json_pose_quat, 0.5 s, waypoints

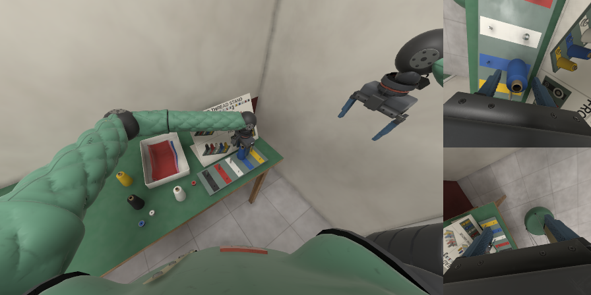R 442 -516 412, 0 0 -100, -95 -30 0, 110. L 645 -206 87, 0 0 -100, 90 43 0, 64. Base. Head -8 50. Camera 137 -18 745, 63 -9 -77, -14 -99 0
{"right": {"position": [0.442, -0.516, 0.412], "rotation": [0.002, -0.806, 0.592, 0.000], "gripper": 0.110}, "left": {"position": [0.645, -0.206, 0.087], "rotation": [0.002, -0.536, -0.844, 0.000], "gripper": 0.064}, "base": [0.000, 0.000, 0.000], "head": [-0.141, 0.872]}

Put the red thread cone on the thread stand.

{"left": {"position": [0.662, -0.194, 0.201]}}
